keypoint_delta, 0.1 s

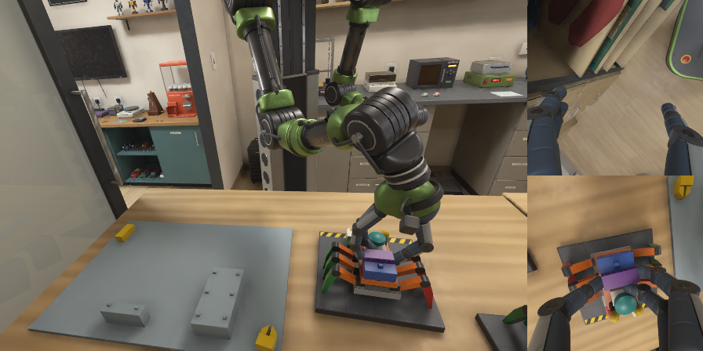R 182 355 329, -17 98 -3, -94 -15 32, 33, tips 0 -22 143, 12 37 147, -12 17 143. L 473 514 802, 19 91 -37, -40 42 81, 126, tips 0 75 145, 12 -74 147, -12 -74 147. Base. Camera 1312, -4 48 87, 100 8 0

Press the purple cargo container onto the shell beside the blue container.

R503492504487498505515503496t500530486i500462489m500484494 L500500500500500500500500500 B500500500
